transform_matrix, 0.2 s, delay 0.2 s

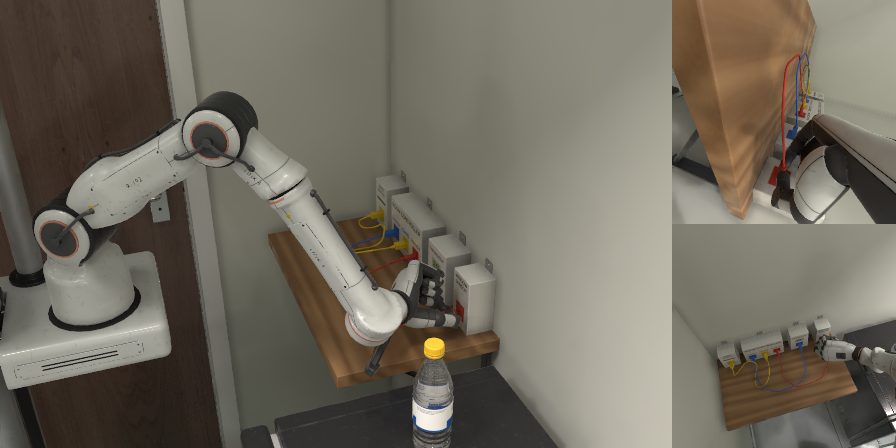R 746 -135 42, 90 2 -44, -2 100 -1, 0, tips 24 51 154, 26 79 157, 9 64 89, -15 61 80, -32 59 72. Base. Camera 176 -1283 936, 24 85 -47, 95 -30 -4
matrix: -0.436 -0.023 0.900 0.746 -0.016 1.000 0.018 -0.135 -0.900 -0.007 -0.436 0.042; gripper: 0.000; thumb: 0.024 0.051 0.154; index: 0.026 0.079 0.157; middle: 0.009 0.064 0.089; ring: -0.015 0.061 0.080; little: -0.032 0.059 0.072
base: 0.000 0.000 0.000

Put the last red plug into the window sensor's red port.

matrix: -0.434 -0.022 0.901 0.750 -0.016 1.000 0.017 -0.135 -0.901 -0.007 -0.434 0.042; thumb: 0.026 0.066 0.148; index: 0.029 0.065 0.149; ring: -0.015 0.062 0.080; little: -0.031 0.059 0.072
